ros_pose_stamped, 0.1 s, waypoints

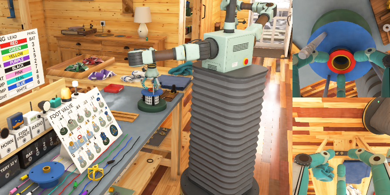R 372 -500 1170, 0 0 -100, 0 100 0, 30, tips 0 -23 146, 20 12 147, -20 12 147. L 393 288 911, 0 0 -100, 49 -87 0, 51, tips 0 34 136, 28 -17 134, -29 -17 136. Base. Camera -1099 1510 1601, 73 -58 -36, -62 -78 -1
right_pose: {position: {x: 0.3721, y: -0.5001, z: 1.1703}, orientation: {x: -0.001, y: -1.000, z: -0.001, w: 0.001}}
right_gripper: {position: 0.0299}
right_thumb: {thumb_x: 0.0000, thumb_y: -0.0227, thumb_z: 0.1462}
right_index: {index_x: 0.0200, index_y: 0.0116, index_z: 0.1465}
right_middle: {middle_x: -0.0200, middle_y: 0.0116, middle_z: 0.1465}
left_pose: {position: {x: 0.3930, y: 0.2879, z: 0.9111}, orientation: {x: -0.968, y: -0.253, z: 0.002, w: 0.001}}
left_gripper: {position: 0.0513}
left_thumb: {thumb_x: 0.0000, thumb_y: 0.0342, thumb_z: 0.1360}
left_index: {index_x: 0.0284, index_y: -0.0166, index_z: 0.1342}
left_middle: {middle_x: -0.0290, middle_y: -0.0173, middle_z: 0.1364}
base: {forward: 0.0000, left: 0.0000, turn_left: 0.000}

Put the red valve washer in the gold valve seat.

right_pose: {position: {x: 0.3720, y: -0.4997, z: 1.1706}, orientation: {x: -0.001, y: -1.000, z: 0.000, w: 0.000}}
right_gripper: {position: 0.0294}
right_thumb: {thumb_x: 0.0000, thumb_y: -0.0234, thumb_z: 0.1472}
right_index: {index_x: 0.0198, index_y: 0.0118, index_z: 0.1462}
right_middle: {middle_x: -0.0198, middle_y: 0.0118, middle_z: 0.1462}
left_pose: {position: {x: 0.3924, y: 0.2886, z: 0.9166}, orientation: {x: -0.966, y: -0.260, z: 0.000, w: 0.001}}
left_gripper: {position: 0.0564}
left_thumb: {thumb_x: 0.0000, thumb_y: 0.0363, thumb_z: 0.1395}
left_index: {index_x: 0.0324, index_y: -0.0186, index_z: 0.1388}
left_middle: {middle_x: -0.0311, middle_y: -0.0181, middle_z: 0.1399}
base: {forward: -0.0001, left: 0.0002, turn_left: 0.000}
